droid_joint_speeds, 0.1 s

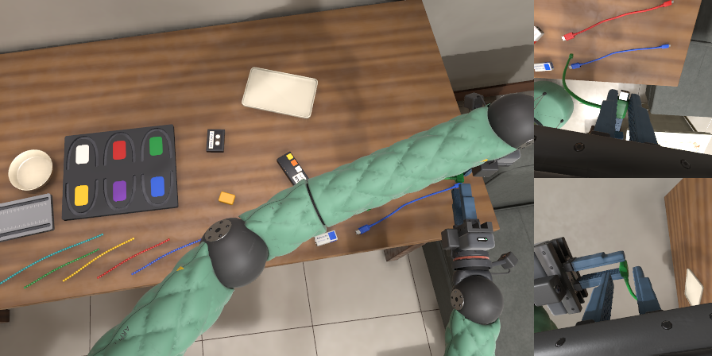R joints 41 16 -33 88 50 -25 -103, 1008 2 270, 77 64 0, 0 0 -100, 26. L joints 76 4 -47 46 -130 108 71, 1045 31 276, -1 0 -100, 64 -76 -1, 15. Torso joints 705. Camera 558 119 1107, 25 22 -94, 65 -76 -1

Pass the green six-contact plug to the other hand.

[0.07, -0.04, -0.05, -0.12, 0.03, 0.05, -0.03, 0.76, 0.00, 0.00, 0.00, 0.01, 0.00, 0.00, 0.00, 1.00, 0.000]
